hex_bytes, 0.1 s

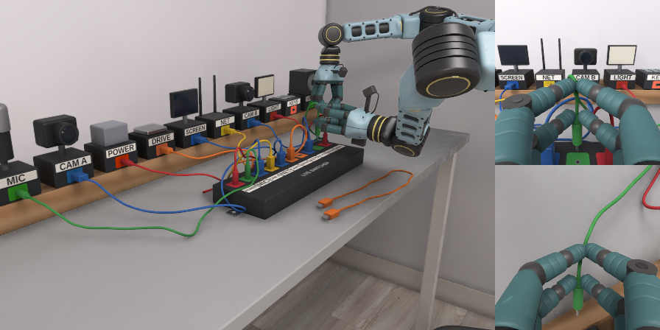R 246 296 1412, -1 99 -14, -94 -6 -34, 0, tips 18 2 129, 19 13 131, -19 10 129, -19 -8 129. L 178 242 1106, -78 -9 61, 61 1 79, 0, tips 19 6 130, 19 -9 130, -19 -9 130, -19 8 129. Base. Camera 369, 0 32 95, 100 0 0

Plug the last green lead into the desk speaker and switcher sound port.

800800800800800800FFF8008008008008008008008008008008008007D27FE7F5800800800FFF800800800800800800800800800800800800800800800
